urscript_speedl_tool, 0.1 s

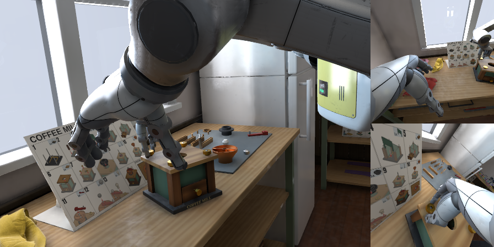R -141 317 1018, 0 100 0, 29 0 96, 19, tips 15 26 134, 17 75 136, 7 47 79, -11 44 71. L -75 132 425, 8 86 51, 94 10 -32, 104, tips 9 10 133, 25 -112 135, 6 -113 135, -11 -113 131. Base. Camera 473, -2 23 97, 100 8 0

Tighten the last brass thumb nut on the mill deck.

speedl(in_tool([0.000, 0.008, 0.003, 0.00, -0.02, -2.12]), a=5) # right
rq_move(209) # right
set_thumb([0.000, 0.000, 0.000]) # right
set_index([0.000, 0.000, 0.000]) # right
set_middle([0.000, 0.000, 0.000]) # right
set_ring([0.000, 0.000, 0.000]) # right
speedl(in_tool([0.000, 0.000, 0.000, 0.00, 0.00, 0.00]), a=5) # left
rq_move(0) # left
set_thumb([0.000, 0.000, 0.000]) # left
set_index([0.000, 0.000, 0.000]) # left
set_middle([0.000, 0.000, 0.000]) # left
set_ring([0.000, 0.000, 0.000]) # left
set_base([0.000, 0.000, 0.00])
